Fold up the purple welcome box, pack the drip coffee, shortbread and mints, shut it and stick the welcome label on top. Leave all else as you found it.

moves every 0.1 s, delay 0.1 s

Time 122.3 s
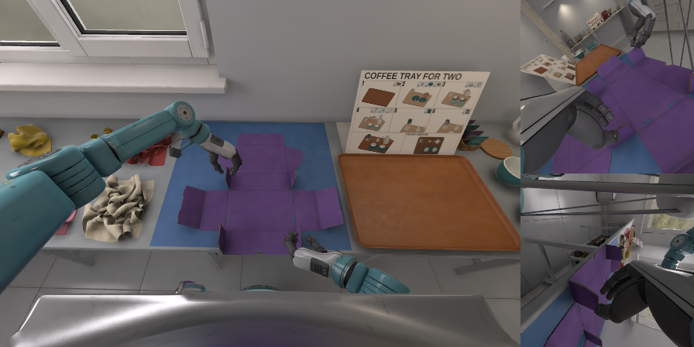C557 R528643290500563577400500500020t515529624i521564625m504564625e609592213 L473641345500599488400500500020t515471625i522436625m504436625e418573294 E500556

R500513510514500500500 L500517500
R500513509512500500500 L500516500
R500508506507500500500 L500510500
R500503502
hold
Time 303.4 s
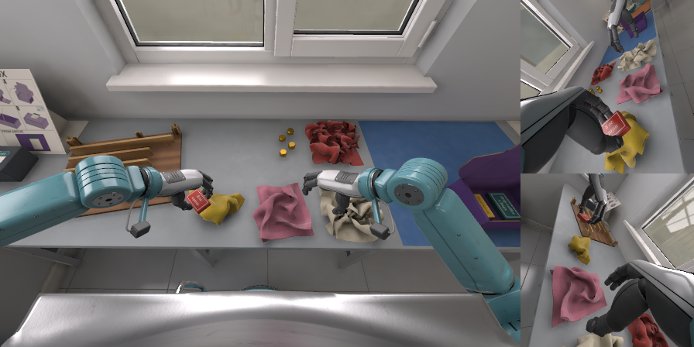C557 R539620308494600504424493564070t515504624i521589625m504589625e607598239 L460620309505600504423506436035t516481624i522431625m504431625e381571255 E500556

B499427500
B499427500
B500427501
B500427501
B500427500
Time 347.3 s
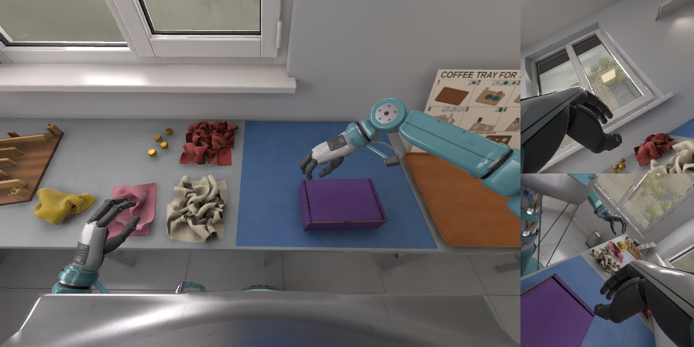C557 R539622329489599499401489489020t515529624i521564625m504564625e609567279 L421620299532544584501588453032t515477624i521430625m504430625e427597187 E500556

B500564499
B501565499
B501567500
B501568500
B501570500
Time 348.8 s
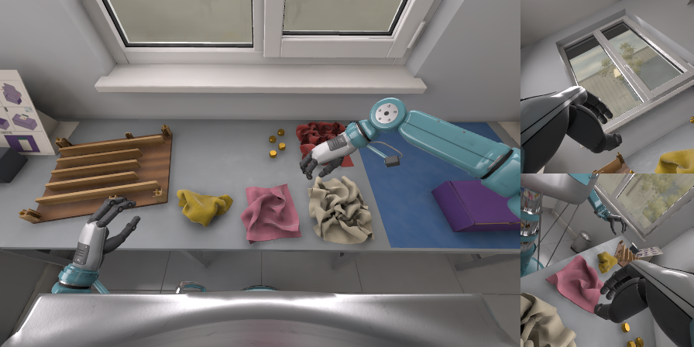C557 R540622329490599499401490489020t515529624i521564625m504564625e605567279 L421620299532544584501588453032t515477624i521430625m504430625e423597187 E500556

B501572499
B501571500
B500570500
B500569500
B501567500
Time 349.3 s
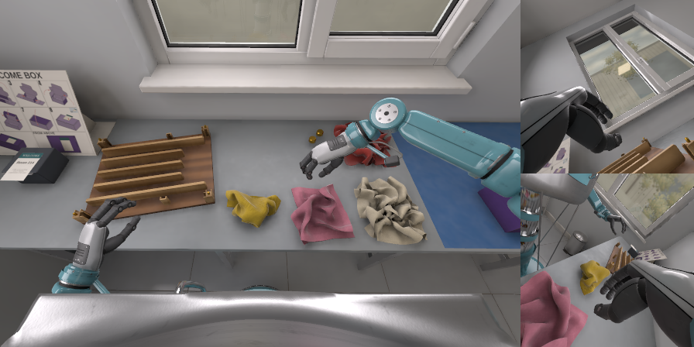C557 R540622329490599499401490489020t515529624i521564625m504564625e606567279 L421620299532544584501588453032t515477624i521430625m504430625e423597187 E500556

B501565500
B501564500
B501562499
B501560499
B500558500
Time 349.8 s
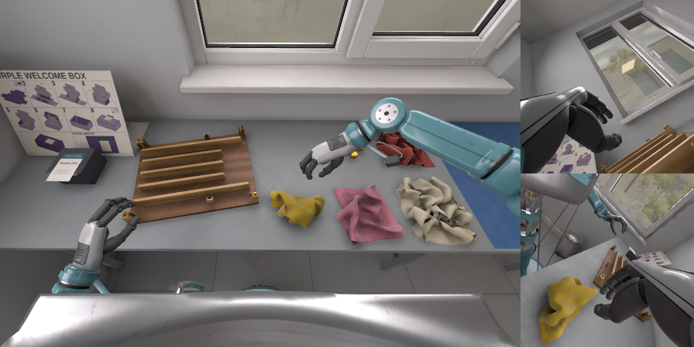C557 R540622329490599499401490489020t515529624i521564625m504564625e610567279 L421620299532544584501588453032t515477624i521430625m504430625e427597187 E500556

B500556500
B501553500
B501551500
B500548500
B500545500
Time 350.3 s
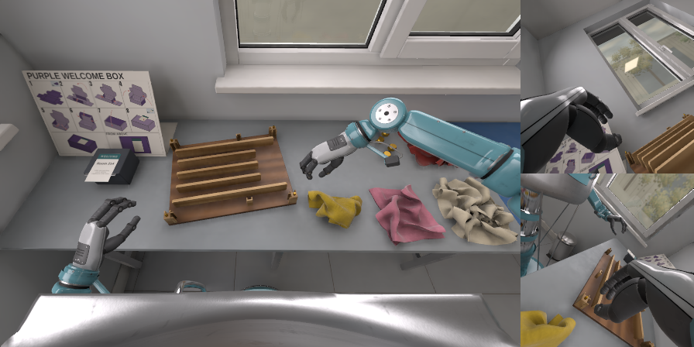C557 R540622329490599499401490489020t515529624i521564625m504564625e609567279 L421620299532544584501588453032t515477624i521430625m504430625e427597187 E500556

B501542500
B501539500
B500536500
B500532499
B500529499
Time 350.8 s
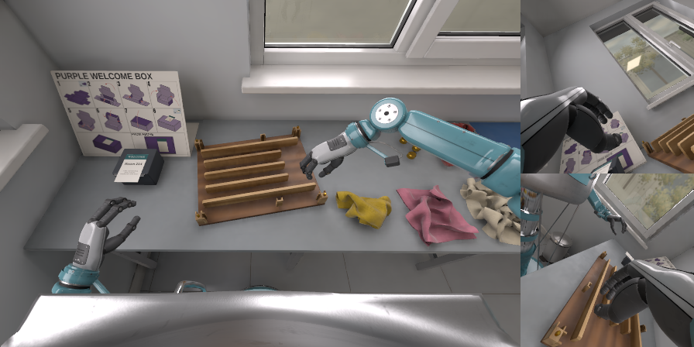C557 R540622329490599499401490489020t515529624i521564625m504564625e610567279 L421620299532544584501588453032t515477624i521430625m504430625e427597187 E500556

B500526500
B501523500
B501519500
B500515500
B500512500
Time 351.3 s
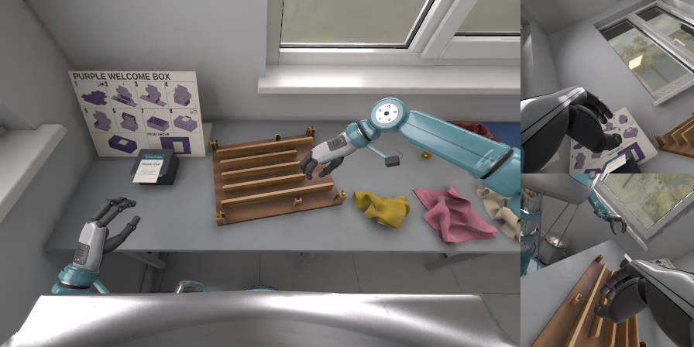C557 R540622329490599499401490489020t515529624i521564625m504564625e609567279 L421620299532544584501588453032t515477624i521430625m504430625e427597187 E500556

B500508500
B500505500
hold
hold
L493508511
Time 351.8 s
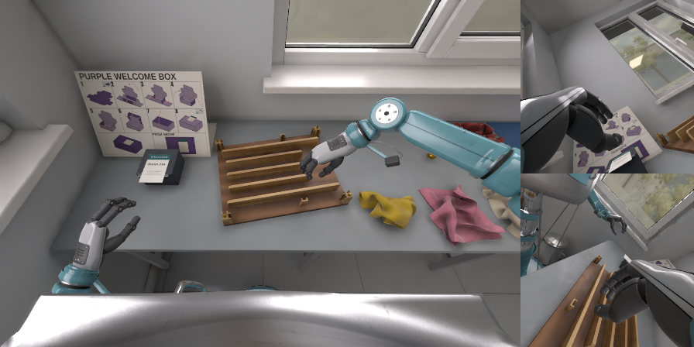C557 R540622329490599499401490489020t515529624i521564625m504564625e609567279 L421620299532544584501588453032t515477624i521430625m504430625e427597187 E500556

L485516523500501500500
L480522532500502500500
L479525537
L483527541500501500500e491518550
L489528542
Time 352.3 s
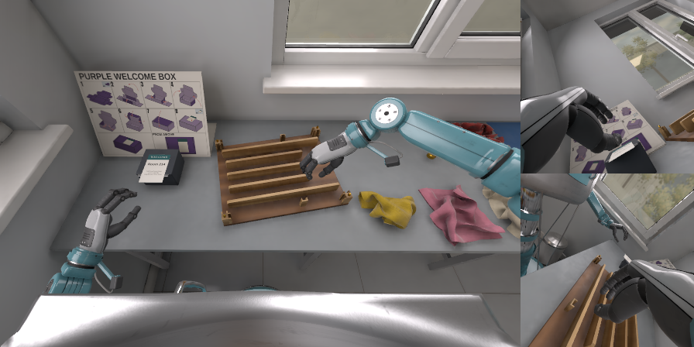C557 R540622329490599499401490489020t515529624i521564625m504564625e609567279 L413630314534543583500589454032t515477624i521430625m504430625e421606208 E500556

L495526541
L499523538
L500517532
L500511524
L500505513499500501500
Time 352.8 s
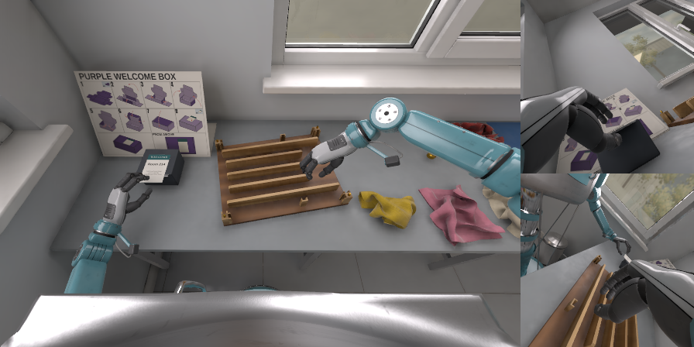C557 R539622329490599499401490489020t515529624i521564625m504564625e609567279 L411641334535543583500589454032t515477624i521430625m504430625e420609231 E500556

hold
hold
L500500500
hold
hold
Le506501502
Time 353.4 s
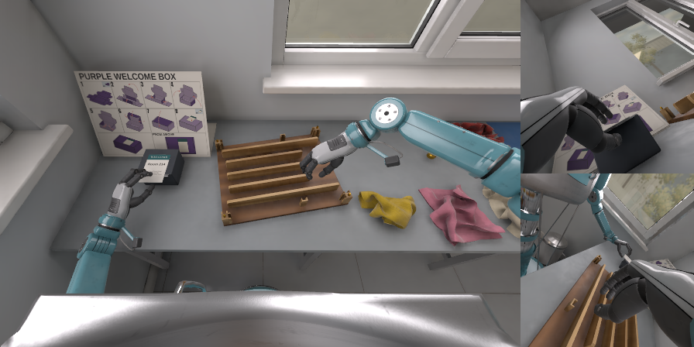C557 R539622329490599499401489489020t515529624i521564625m504564625e609567279 L411642336534544583500588453032t515477624i521430625m504430625e420609232 E500556

Lt500498500i500502500m500502500e509502504
L500500500t500496500i500504500m500505500
hold
Lt500497500i500504500m500505500
Lt500497500i500504500m500505500
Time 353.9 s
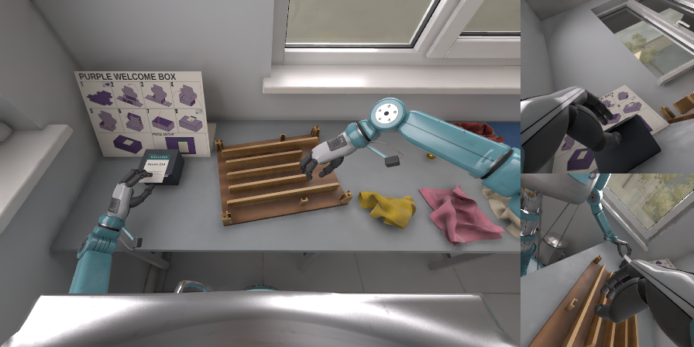C557 R539622329490599499401489489020t515529624i521564625m504564625e609567279 L411642336534544583500588453024t515473624i521433625m504434625e422610233 E500556

Lt500497500i500504500m500505500
Lt500497500i500504500m500505500
Lt500497500i500504500m500505500
Lt500497500i500504500m500505500
Lt499497500i500504500m500505500
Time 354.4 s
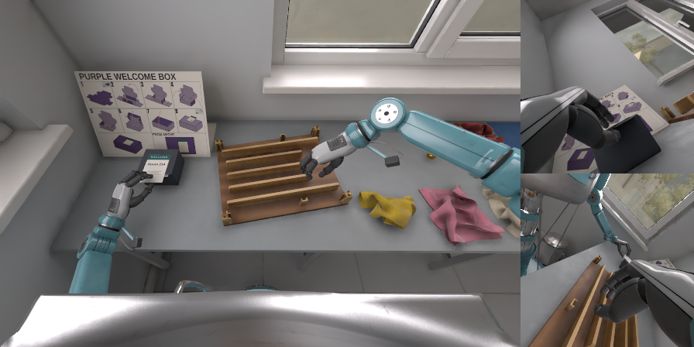C557 R539622329490599499401489489020t515529624i521564625m504564625e609567279 L411642336534544583500588453014t516469624i521439625m504442625e422610233 E500556

Lt499496500i500504500m500505500
Lt500496500i500504500m500501500
Lt500496500i500504500m500500499
Lt500496500i500505500
Lt500496500i500505500
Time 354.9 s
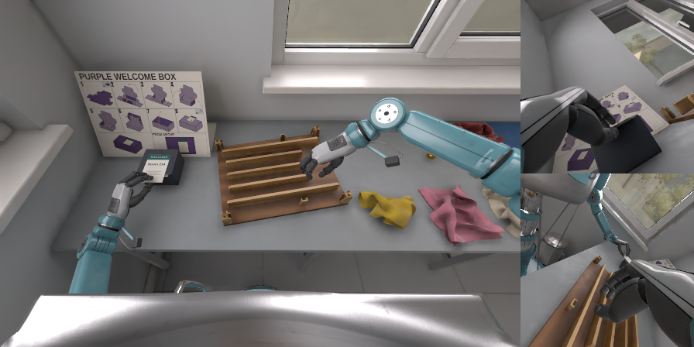C557 R539622329490599499401489489020t515529624i521564625m504564625e609567279 L411642336534544583500589453005t515464624i521445625m504443626e422610233 E500556

Lt500496500
Lt500499500i500501500
Lt501488495i500509496m501504498
Lt503476489i499517492m501508496
Lt504468483i498522488m501512494
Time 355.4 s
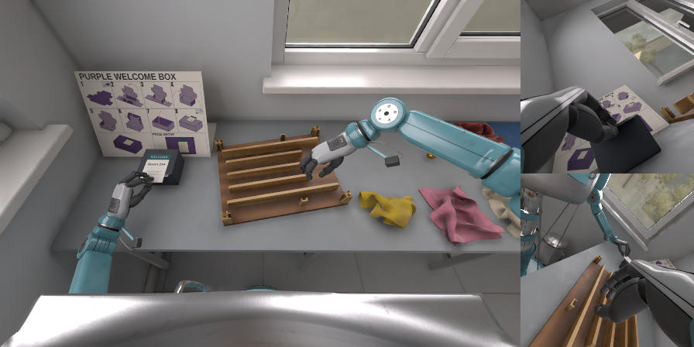C557 R539622329490599499401489489020t515529624i521564625m504564625e609567279 L411642336534544583500589453001t515462624i521447626m504443625e422610233 E500556

L500500499t504470484i498522488
R500500500 L500493497t505471485i500522488
R501500499 L500485494
L500476489m500508496e496499475
R502500499 L501470487t504476488i498520490
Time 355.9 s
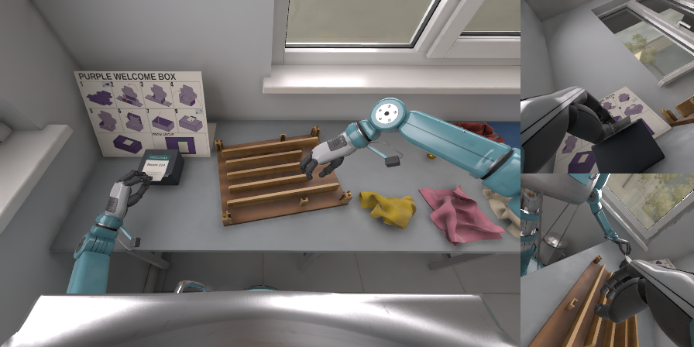C557 R540622329490599499401489489020t515529624i521564625m504564625e610567279 L411639335534544583500588453000t515457622i521449625m505447624e422610229 E500556

R501500500500501500500 L507462488t503483493i499515493m500505498
R501500500 L516457489t503481491i499516492m500506497
R502500499 L531464490t503482492m500505497e506495472
L544476493t504479490i499518491m500506496e513497478
R501501499 L551486496t505476488i501521489m500507496
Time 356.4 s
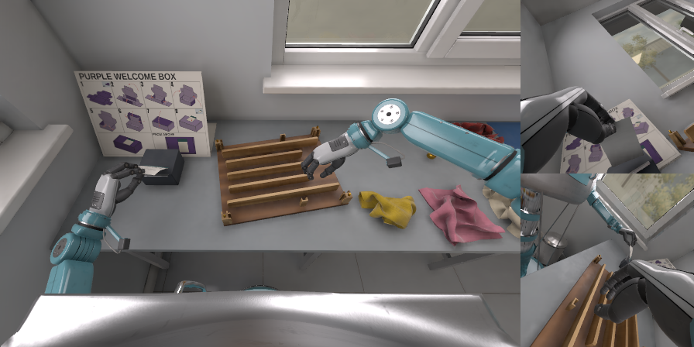C557 R541622329489599499401489490020t515529624i521564625m504564625e610566279 L418620329534544583499588453000t514457622i518448625m504446624e422608213 E500556

R501501499 L552491496500501500500t505474486i500523488m500508496
L549491488497503500500i498522488
R501499499 L545491478494505500500
R501500499500501500500 L540492468491509500500t505474487m501509496
R501500499 L536492464489511501500
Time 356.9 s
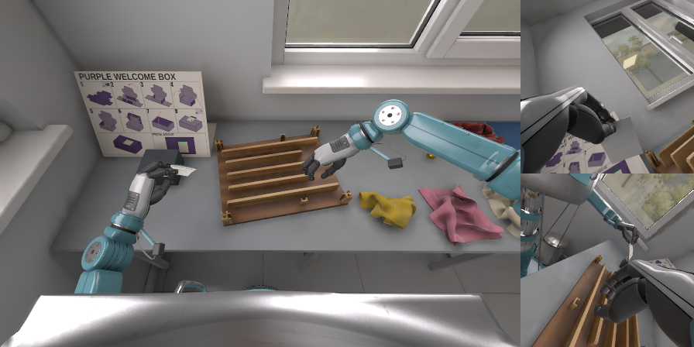C557 R541623328489599499401489490020t515529624i521564625m504564625e611566278 L444614323537548579498586449000t515457622i521449625m503446624e429606203 E500556

R501500500 L539493469489510501500
R501500500 L544495479492507500500
R502500500 L549498494496504500500e456494536
R502500500 L551500506e481509547
R502500500 L552501511e504519545
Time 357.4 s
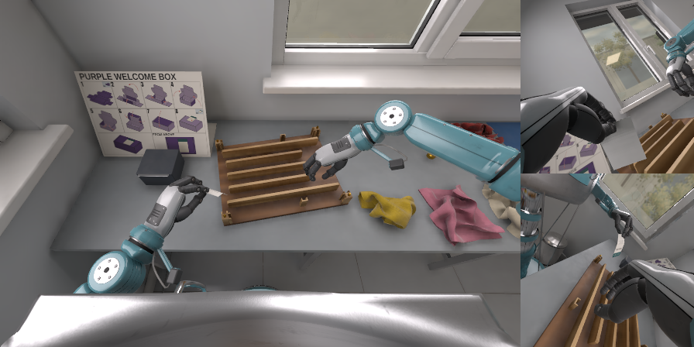C557 R542623328489599499401489491020t515529624i521564625m504564625e611566277 L468611310547560565489577437000t515457622i521449625m504446624e402596204 E500556

R502500499 L552501511e524523535
R502500499500501500500 L550504506503498500500e547524509
L546507502507494500500e564520487
R501500499 L538511499509492499500t504475487e555513486
L529512498510492499500t503482492i498517491m501506496
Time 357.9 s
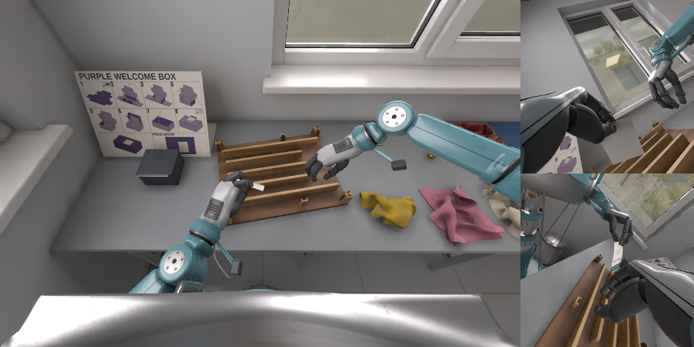C557 R543623328490599499401489492020t515529624i521564625m504564625e612566277 L496613314542555572493581442000t515457622i521449625m504446624e425608213 E500556

L523511498511492499500t503484493i498516492m501506497
R500500500 L516507498509494499500
L508503498505497500500t503482492i498517492
Lt503483493i498516492
hold
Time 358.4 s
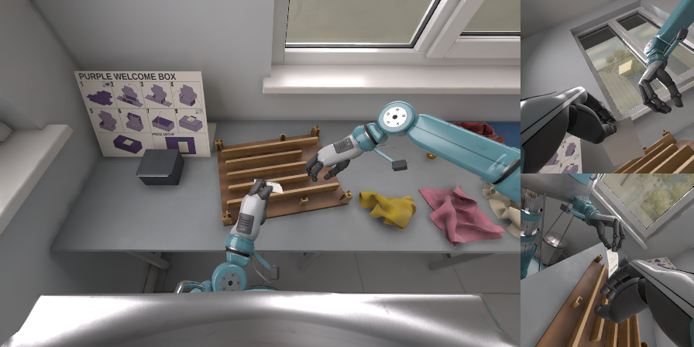C557 R543623328489599499401489492020t515529624i521564625m504564625e612566276 L505617313535544583500589453000t515457623i521449625m505446624e430610218 E500556

hold
hold
hold
L499500500
hold
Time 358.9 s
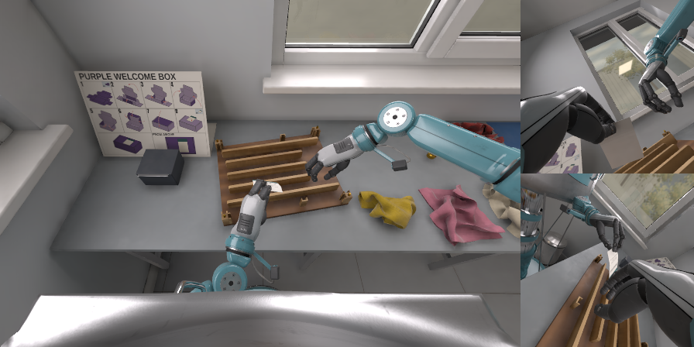C557 R543623328489599499401489492020t515529624i521564625m504564625e612566276 L504617313535544583499588453000t514458623i518449625m505447624e430610218 E500556

L499501500
hold
hold
hold
B500498500
B500495500
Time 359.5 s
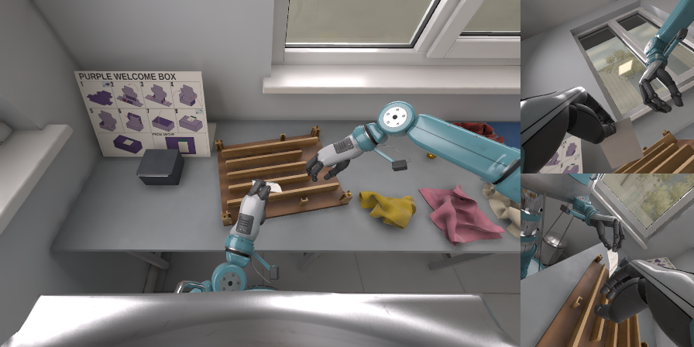C557 R543623328490599499401489492020t515529624i521564625m504564625e613566276 L504617313535544583499588453000t514458623i518449625m505447624e430610218 E500556

B500491500
B499488500
Lt505483493i502517492 B499484501
B499480501
B499477501
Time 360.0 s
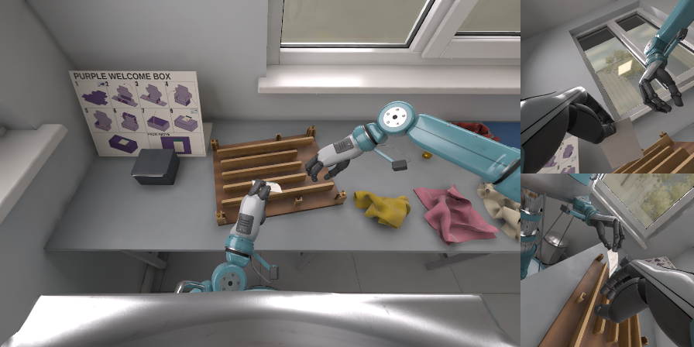C557 R543623328490599499401490492020t515529624i521564625m504564625e614566277 L504617313535544583499588453000t514458623i518449625m505447624e432610218 E500556

L501500500 B499474501
B499470501
B499467501
B499464501
B499461501
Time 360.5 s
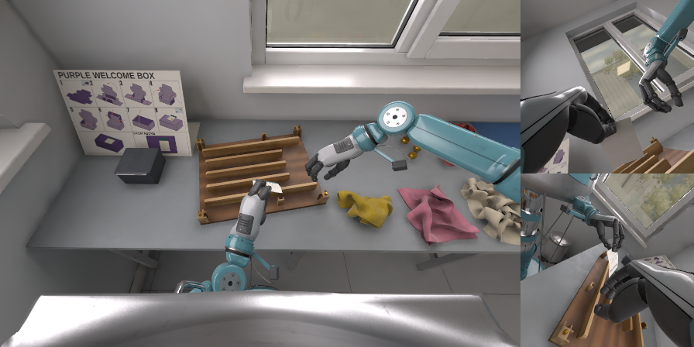C557 R543623328490599499401490492020t515529624i521564625m504564625e613566276 L504617313535544583499588453000t515458623i519449625m505447624e430610218 E500556

B498458501
B498455501
B498452501
B498449502
B498447502
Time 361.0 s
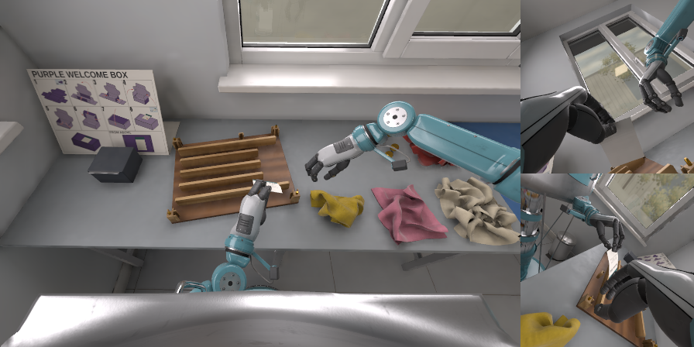C557 R543623328490599499401490492020t515529624i521564625m504564625e615566276 L504617313535544583499588453000t515458623i519449625m505447624e433610218 E500556

B498444502
B498442502
B498440502
B498438502
B498436502
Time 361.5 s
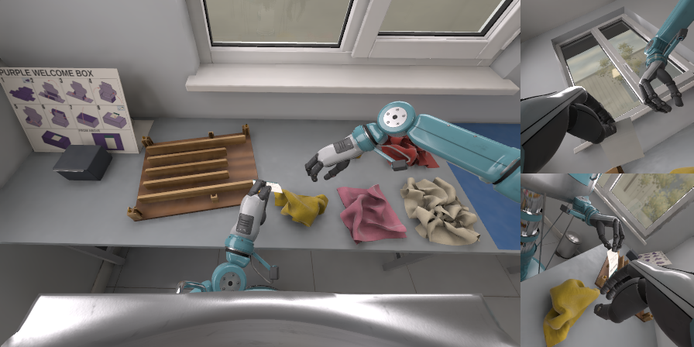C557 R543623328490599499401490492020t515529624i521564625m504564625e612566276 L504617313535544583499588453000t515458623i519449625m505447624e430610218 E500556

B497434502
B497433502
B498432502
B498430502
B497429502
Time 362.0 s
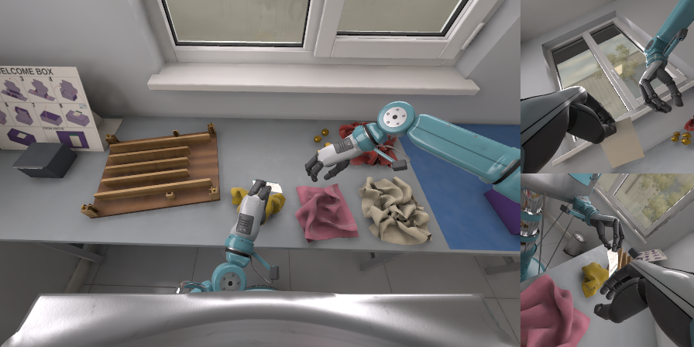C557 R543623328490599499401489492020t515529624i521564625m504564625e612566277 L504617313535544583499588453000t515458623i519449625m505447624e430610218 E500556

B497428502
B497428502
B497427502
B498426502
B498426502
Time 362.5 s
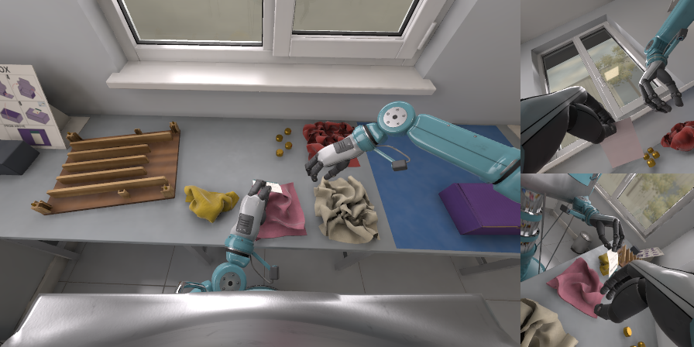C557 R543623328490599499401490492020t515529624i521564625m504564625e613566276 L504617313535544583499588453000t515458623i519449625m505447624e430610218 E500556

B497427502
R499500500 B497427503
B497427503
B497427502
B498428502
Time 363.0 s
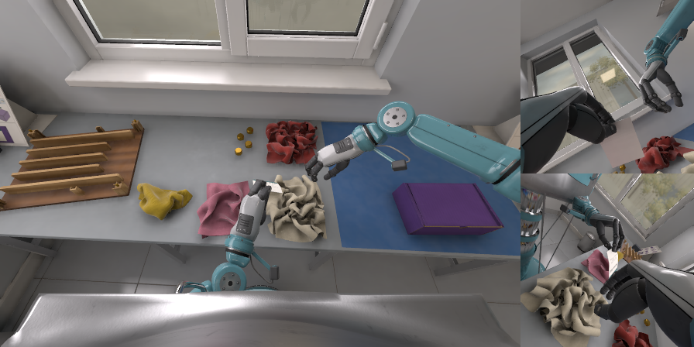C557 R543623328490599499401489492020t515529624i521564625m504564625e616566276 L504617313535544583499588453000t515458623i519449625m505447624e434610218 E500556

B498429502
B497430502
B497431502
B498433502
B498434502
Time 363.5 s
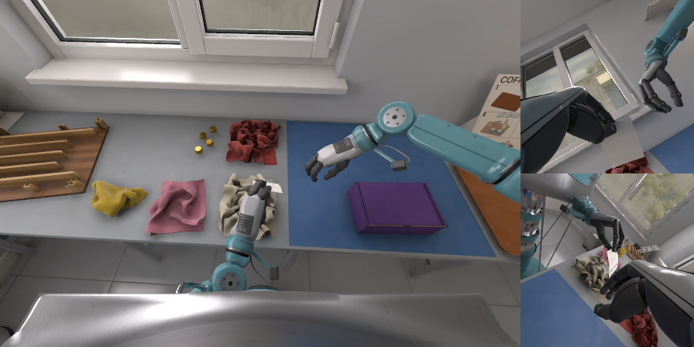C557 R543623328489599499401489492020t515529624i521564625m504564625e612566277 L504617313535544583499588453000t515458623i519449625m505447624e430610218 E500556

B498436502
B497438502
B497440502
B498442502
B498444502
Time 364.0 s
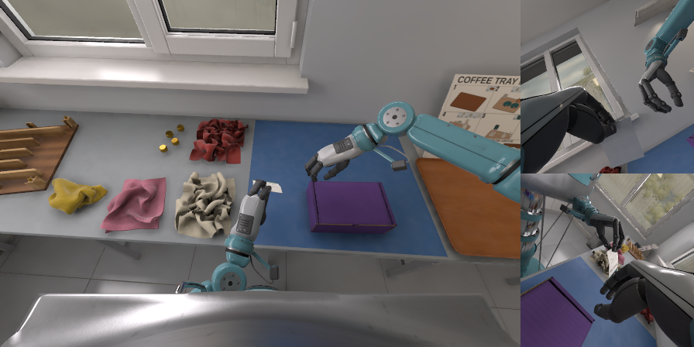C557 R543623328489599499401489492020t515529624i521564625m504564625e612566277 L504617313535544583499588453000t515458623i519449625m505447624e430610218 E500556

B498446502
B498449501
B498452501
B499455501
B499457501
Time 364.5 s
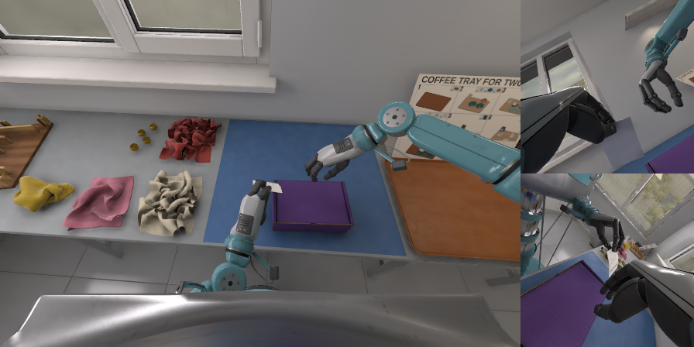C557 R543623328489599499401489492020t515529624i521564625m504564625e612566277 L504617313535544583499588453000t515458623i519449625m505447624e430610218 E500556

B498460501
B498464502
B499467502
B499470501
B499473500
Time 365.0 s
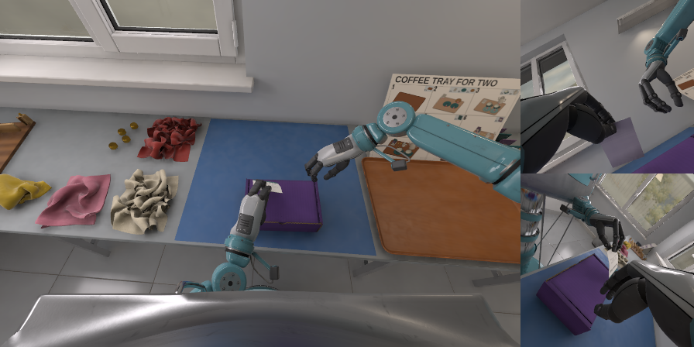C557 R543623328489599499401489492020t515529624i521564625m504564625e614566277 L504617313535544583499588453000t515458623i519449625m505447624e432610218 E500556

B499477500
Lt505484493m499505497 B499480501
B500484501
B500487500
B500491500
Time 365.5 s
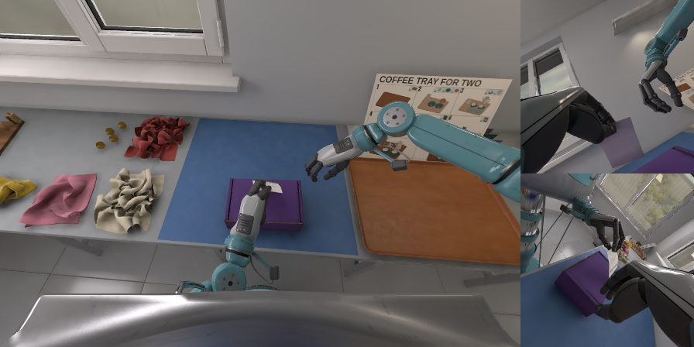C557 R543623328489599499401489492020t515529624i521564625m504564625e612566277 L504617313535544583499588453000t515458623i519449625m504447624e430610218 E500556

Lm501504498 B499494500
hold
hold
hold
hold
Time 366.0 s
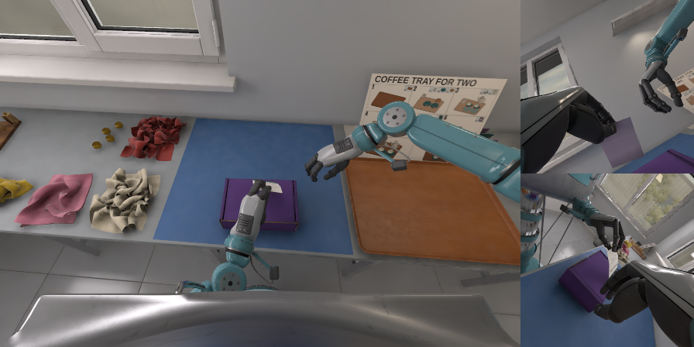C557 R543623328489599499401489492020t515529624i521564625m504564625e612566277 L504617313535544583499588453000t515458623i519449625m504447624e430610218 E500556

hold
R495501501500501499500 L500506505500498492500
R489503502 L499512510500496486500
R485506503500500498500 L499515509500497489500
R485507502500500497500 L500515502
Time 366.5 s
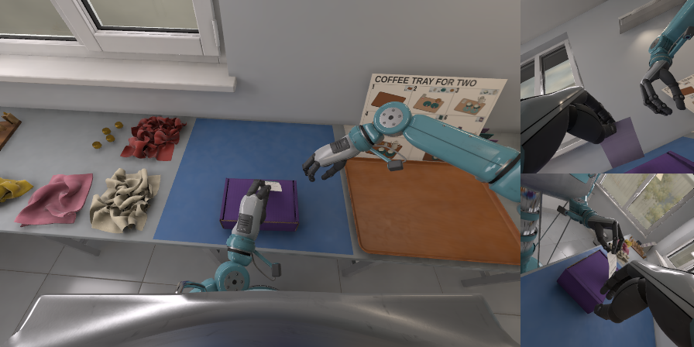C557 R540624328491600499401491493020t515529624i521564625m504564625e610567278 L504620316537539584512588454000t515458623i519449625m504446624e431611223 E500556

R486507500500500497500 L500515495
R487508499501499497500 L500515490
R488509498501498497500 L500516488
R488510497500497497500 L500517489
R488511497500496497500 L500520491
